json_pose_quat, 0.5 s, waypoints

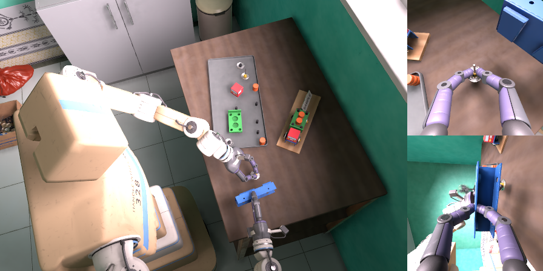R 427 -141 122, 27 96 -7, -1 -7 -100, 0, tips 0 -6 145, 0 7 146. L 480 -48 46, 53 -44 -72, -64 -77 0, 3, tips 0 9 146, 0 -10 147. Base. Camera 222 -399 1257, 11 42 -90, 93 -37 -6
{"right": {"position": [0.427, -0.141, 0.122], "rotation": [0.674, -0.726, 0.099, -0.095], "gripper": 0.000, "thumb": [0.000, -0.006, 0.145], "index": [0.000, 0.007, 0.146]}, "left": {"position": [0.480, -0.048, 0.046], "rotation": [0.127, 0.872, -0.316, 0.352], "gripper": 0.003, "thumb": [0.000, 0.009, 0.146], "index": [0.000, -0.010, 0.147]}, "base": [0.000, 0.000, 0.000]}

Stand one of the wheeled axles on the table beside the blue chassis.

{"right": {"position": [0.428, -0.140, 0.122], "rotation": [0.675, -0.725, 0.099, -0.096], "thumb": [0.000, 0.015, 0.133], "index": [0.000, -0.024, 0.126]}, "left": {"position": [0.479, -0.048, 0.038], "rotation": [0.130, 0.870, -0.310, 0.360], "gripper": 0.000, "thumb": [0.000, 0.003, 0.144], "index": [0.000, -0.001, 0.143]}}
